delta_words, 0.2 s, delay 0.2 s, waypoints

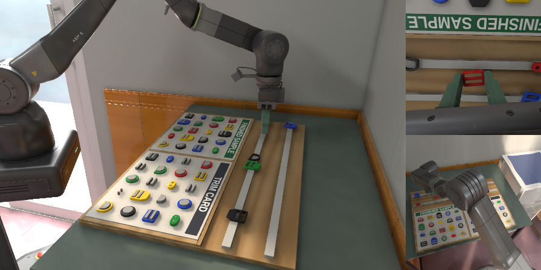R 172 378 843, 0 100 0, 19 0 98, 33. Camera 439, -1 43 90, 100 2 0

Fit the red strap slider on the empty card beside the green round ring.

R left 92 up 2 near 66 tipaway 0 close 8
